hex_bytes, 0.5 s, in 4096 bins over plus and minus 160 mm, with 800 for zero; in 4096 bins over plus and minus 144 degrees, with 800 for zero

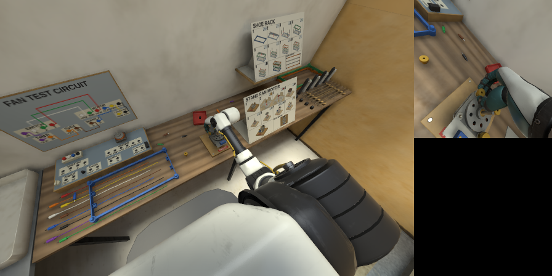R 21 660 508, 0 100 -1, -72 1 70, 13, tips 13 34 123, 24 62 125, 7 61 125, -10 40 59, -21 40 54. Base. Head -29 55. Camera 1553, 0 82 57, 100 0 0

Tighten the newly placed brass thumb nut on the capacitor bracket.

8018027FC7FB80184DFFF7E876E83A80E85381680183F81980280E7E57FB80D7F3800800800800800
